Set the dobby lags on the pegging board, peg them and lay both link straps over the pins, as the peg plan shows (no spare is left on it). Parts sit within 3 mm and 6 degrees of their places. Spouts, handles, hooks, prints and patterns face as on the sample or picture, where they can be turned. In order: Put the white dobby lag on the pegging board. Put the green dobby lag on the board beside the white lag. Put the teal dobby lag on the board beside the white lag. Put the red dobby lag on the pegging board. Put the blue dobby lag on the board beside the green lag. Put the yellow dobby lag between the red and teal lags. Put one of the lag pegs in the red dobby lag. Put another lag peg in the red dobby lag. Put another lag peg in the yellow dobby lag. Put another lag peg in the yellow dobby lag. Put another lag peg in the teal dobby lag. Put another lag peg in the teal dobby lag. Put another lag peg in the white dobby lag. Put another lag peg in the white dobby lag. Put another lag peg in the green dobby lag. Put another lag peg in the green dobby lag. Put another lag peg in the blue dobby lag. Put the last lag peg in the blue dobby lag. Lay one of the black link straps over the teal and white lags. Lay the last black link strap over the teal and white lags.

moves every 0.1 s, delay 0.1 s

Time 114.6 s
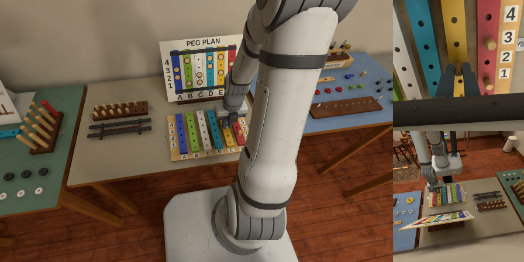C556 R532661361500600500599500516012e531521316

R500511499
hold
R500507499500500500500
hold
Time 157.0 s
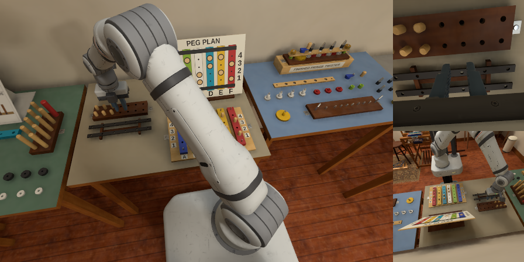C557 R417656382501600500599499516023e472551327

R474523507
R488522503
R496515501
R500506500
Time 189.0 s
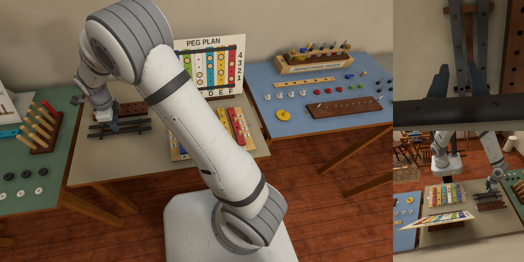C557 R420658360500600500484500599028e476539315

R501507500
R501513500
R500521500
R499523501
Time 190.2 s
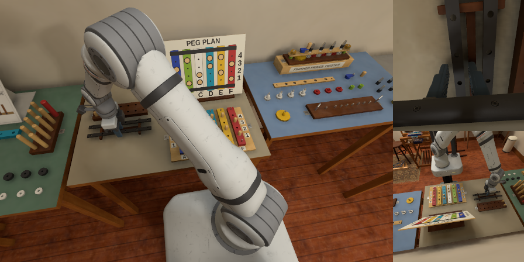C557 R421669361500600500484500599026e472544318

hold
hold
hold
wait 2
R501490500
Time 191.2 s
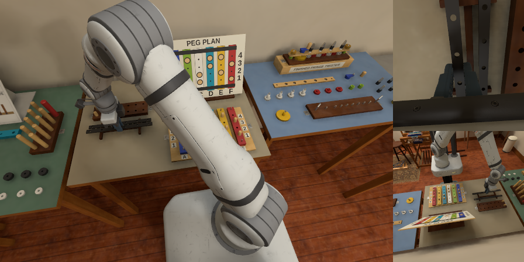C557 R426658362500600500484499599015e479537316

R549485513
R553495514
R555498515
R555500514
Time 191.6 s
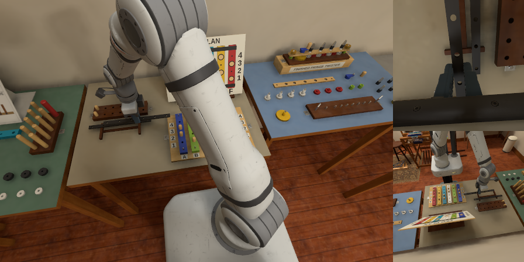C557 R448654367499600500484500599015e492530316

R555500514
R555500514
R555500515
R554500515
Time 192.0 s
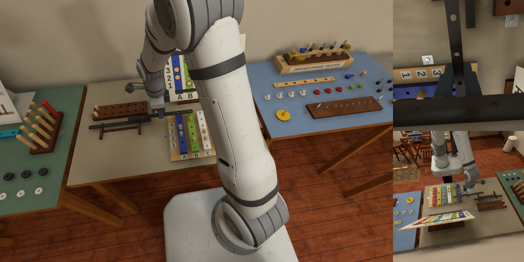C557 R470654373499600500484500599015e503527318

R554500515
R555499514
R555499514
R554501514
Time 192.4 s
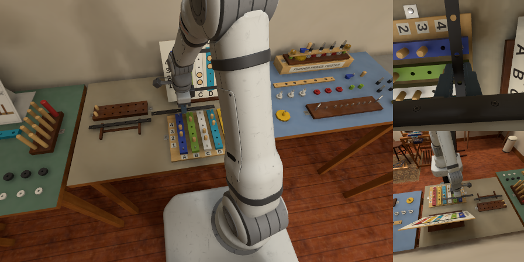C557 R493654379499600500484500599015e514525321

R550504514
R538506510
R524507506
R511505503
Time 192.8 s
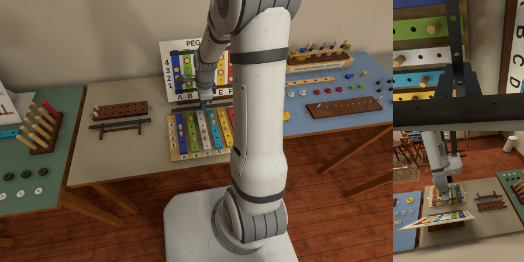C557 R509656383499600500484500599015e521526324

hold
R500500500500500499500
hold
hold
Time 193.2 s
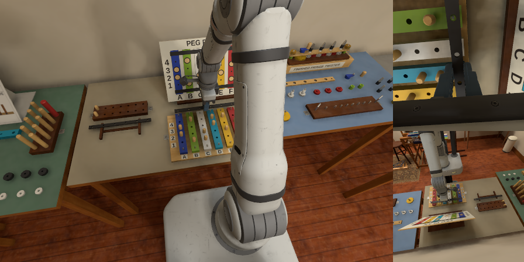C557 R511657383500600500484500599015e521526325

R500503500
R501506499
R501508499
R501508499
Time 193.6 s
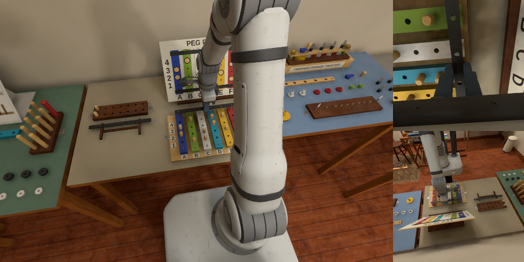C557 R511659383500600500484500599015e521527326

hold
hold
hold
R500500499
hold
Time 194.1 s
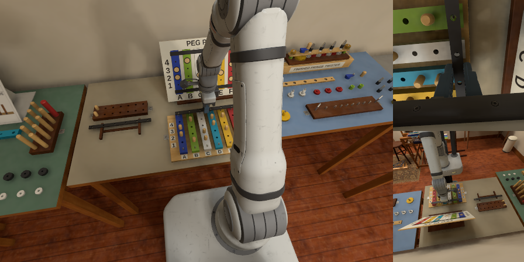C557 R511660383500600500484500599015e521528327

hold
R500501500
R500503500
R500505500
R500506500
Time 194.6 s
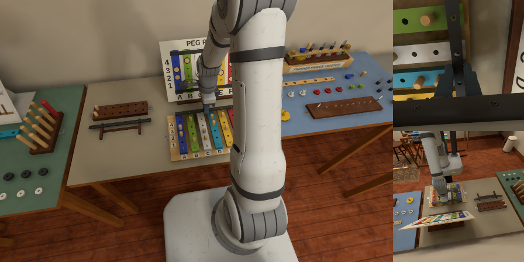C557 R511661383500600500484500599015e521528328

R500506500
R500506500
R500506500
R500505500
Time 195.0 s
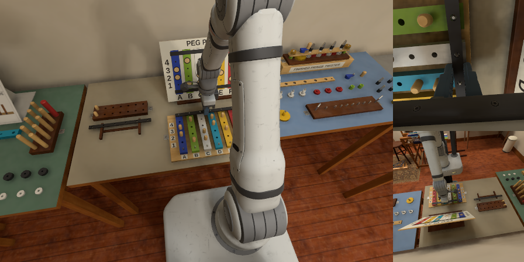C557 R511664383500600500484500599015e520530329

hold
R500500500
hold
hold
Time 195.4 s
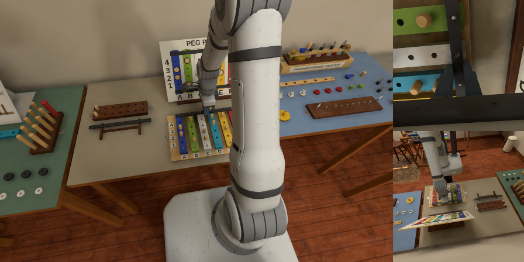C557 R511664383500600500484500599015e520530329

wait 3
R500500500500500500510
R500500500500500500509
hold
hold
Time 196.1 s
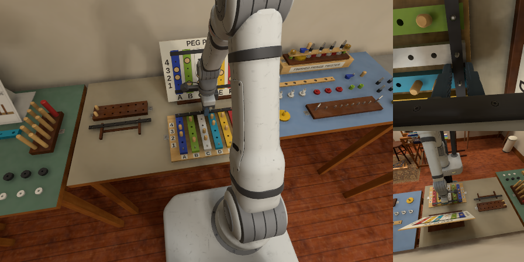C557 R511664383500600500484500599023e520530329

R500495499
R500486499
R491480498
R475479497500500499500
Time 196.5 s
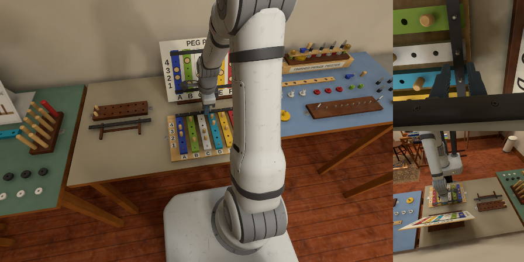C557 R510659383500600500484500599024e520527326

R459484495500500497504
R450491493501500495500
R447497493501500493500
R446499492501500492500
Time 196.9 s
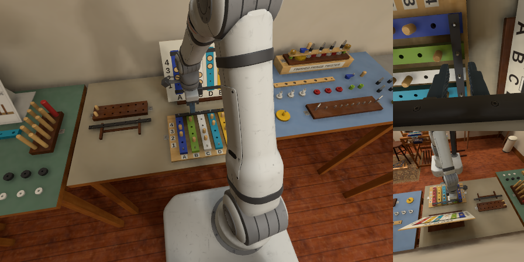C557 R491655381507600501484500599028e510527322

R446500493501500492500
R446500493502500492500
R447500493502500492500
R447500492501500491500
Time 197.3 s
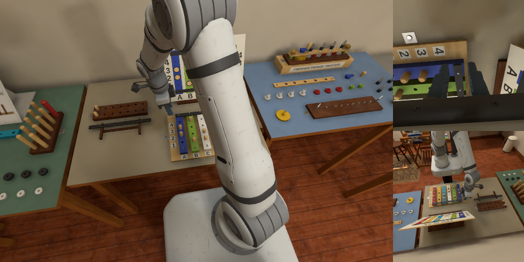C557 R468655378520598503484500599028e495532321

R447499492501500491500
R446499493501500491500
R446499493502500492500
R446500492502499493500
